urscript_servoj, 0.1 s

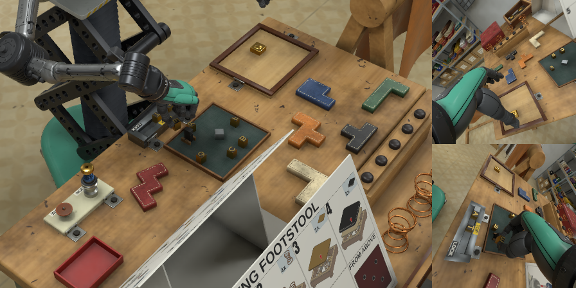R joints 47 54 -18 85 91 -93 -58, 517 -338 79, 1 -1 -100, 31 95 -1, 3, tips 15 34 124, 16 61 125, 7 44 64, -9 41 58, -21 41 53. L joints 108 17 -77 99 65 -98 77, 495 -47 240, 0 0 -100, -100 0 0, 96, tips 15 12 123, 21 -106 124, 4 -106 125, -13 -107 122, -28 -104 102. Torso joints 232. Camera 1206 -1244 1175, -38 59 -72, 83 56 2
servoj([0.8279, 0.9447, -0.3199, 1.4841, 1.5880, -1.6230, -1.0183]) # right
rq_move(246) # right
set_thumb([0.015, 0.034, 0.124]) # right
set_index([0.016, 0.061, 0.125]) # right
set_middle([0.007, 0.044, 0.064]) # right
set_ring([-0.009, 0.041, 0.058]) # right
set_little([-0.021, 0.041, 0.053]) # right
servoj([1.8855, 0.2987, -1.3362, 1.7271, 1.1380, -1.7162, 1.3435]) # left
rq_move(0) # left
set_thumb([0.015, 0.012, 0.123]) # left
set_index([0.021, -0.106, 0.124]) # left
set_middle([0.004, -0.106, 0.125]) # left
set_ring([-0.013, -0.107, 0.122]) # left
set_little([-0.028, -0.104, 0.102]) # left
set_torso([0.232])

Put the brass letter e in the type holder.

servoj([0.9612, 0.8855, -0.4208, 1.3402, 1.6514, -1.8628, -1.3810]) # right
rq_move(255) # right
set_thumb([0.017, 0.048, 0.120]) # right
set_index([0.017, 0.049, 0.121]) # right
set_ring([-0.010, 0.042, 0.056]) # right
set_little([-0.021, 0.042, 0.051]) # right
